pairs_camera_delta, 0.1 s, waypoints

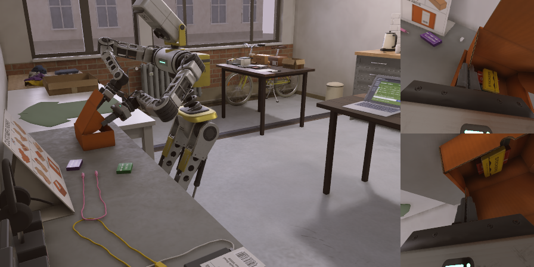R -536 -122 1776, -63 77 -6, 33 20 -92, 2. L -447 -49 1622, -76 58 -31, -56 -33 76, 2. Base. Camera 563, -2 -95 -31

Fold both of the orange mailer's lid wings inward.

R: position x=+3 y=+3 z=+1 rotation rx=-0.9 ry=-0.6 rz=+1.6 grip=-2 | L: position x=+1 y=+5 z=+1 rotation rx=-0.8 ry=-0.5 rz=+1.8 grip=-2 | base forward=+0 left=+0 turn_left=+0.0
